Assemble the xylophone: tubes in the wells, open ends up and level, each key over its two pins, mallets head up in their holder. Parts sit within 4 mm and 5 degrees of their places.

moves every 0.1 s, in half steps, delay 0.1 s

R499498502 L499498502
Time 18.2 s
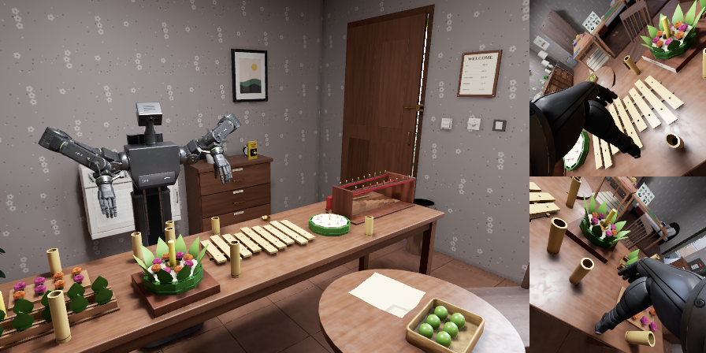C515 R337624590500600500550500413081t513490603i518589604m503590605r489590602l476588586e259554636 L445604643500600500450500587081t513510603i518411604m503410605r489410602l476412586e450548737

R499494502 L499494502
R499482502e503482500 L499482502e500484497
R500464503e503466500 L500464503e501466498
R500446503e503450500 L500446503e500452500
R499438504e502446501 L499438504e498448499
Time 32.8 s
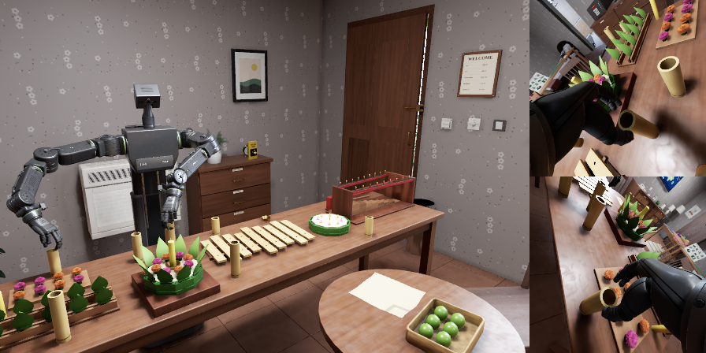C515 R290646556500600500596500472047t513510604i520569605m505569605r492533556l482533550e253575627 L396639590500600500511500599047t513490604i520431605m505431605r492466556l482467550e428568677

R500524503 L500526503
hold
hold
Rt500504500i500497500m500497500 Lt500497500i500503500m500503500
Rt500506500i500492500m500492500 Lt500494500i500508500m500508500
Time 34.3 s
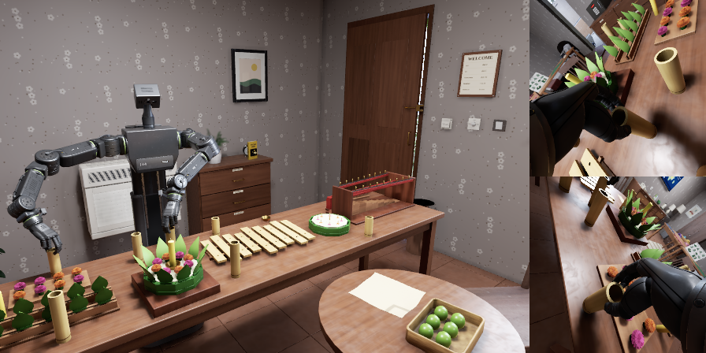C515 R290650556500600500596500472029t513518604i519560605m504559605r492533553l482533548e254577627 L396643590500600500511500599029t513481604i520441605m504439605r492467553l483467548e428571677

R530392516t502524493i499487497m501488496r500500498l500500498 L571428538500496500500t501480494i499511497m501512496r500500498l500500498e558450543
R558392526500502500500t501520495i499489498m501490497r500500498 L593428549500494500500t500485496i499508498m501510497r500500498e567448555
R582406536500504500500t501517496i499490498m500491498r500500498l500500498 L602428550500494500500t500487497i499506499m501508498r500500498l500499498e567452562
R599432543t501515497i499491498m500492498r500500498 L604428551502494501500t500488498m500507498r500500498e563458567
R611450547501506498500t501513497i499493498m500493498r500501498l500501498 L602428550t500489498i499505499r500499498l500499498
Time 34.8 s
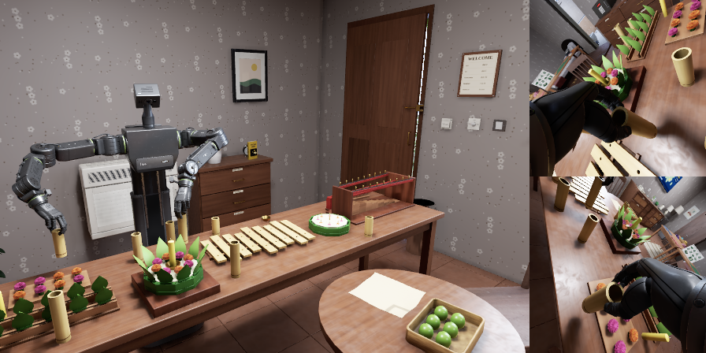C515 R299630559499600500596500471030t513517604i520560605m505560605r492533550l482534545e249569631 L410629597501600499508501600030t513483604i520441605m506440605r492467550l482467545e440560687

R618464551501506498500t501511498i499494499m500494498 L601428552502496501500t500487498i499506499m500508498
R622468552501506498500r500501499 L601428552500494500500t501485497m500509498l500499499
R621468554498506499500t501515497i499492499m500493498r500501499e531478478 L601428552500494500500t501483496i499507498m500509497r500499499l500499499
R622468552498506499500t501517496i499491498m500492497e542472471 L602426550500494500500
R621470554501506498500r500501499e548468470 L602428550t501485496
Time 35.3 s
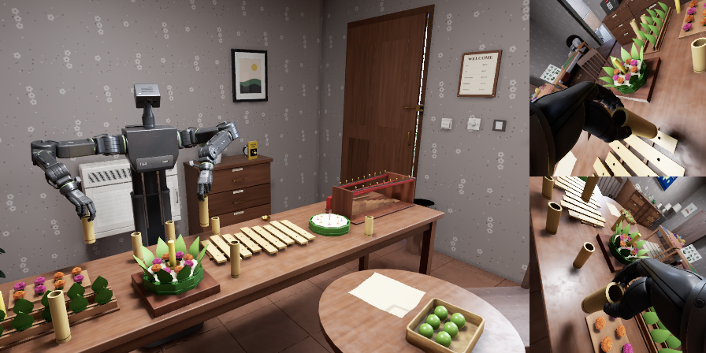C515 R321622568499600500594501467031t513516604i520560605m505559605r492534548l482535543e251565629 L430615607500600499504501600030t513483605i520441605m506440606r492466548l482466543e452554703

R621470551501506498500 L601428552500494500500t501484497r499499499
R620470553r500501499 L599428550t501483496m500509497e522486552
R621470551500506500500 L596430548501494498500t501480495i499508498m500510497e517486546
R620470553500506500500 L583440542r500499500e510488534
R620470553500506500500 L565454533500496500500t502480495
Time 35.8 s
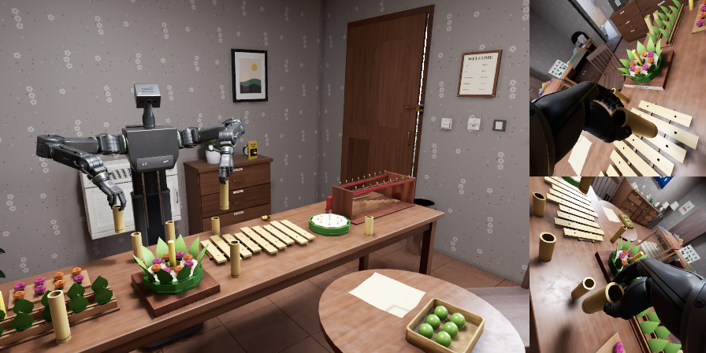C515 R350615581499600500593501463030t513516604i520559605m506559605r492536547l482535543e263558622 L454597618500600499500501600030t513483604i520441605m506440605r491464547l482465543e458551717

R620470553500506497500 L537472521500498500500
R621470551500506497500e601468478 L515486510
R619470550500506497500e606466485 L502496504t501481496m499510497
R618472551500506500500e609466491
R618472551500506500500e612470498
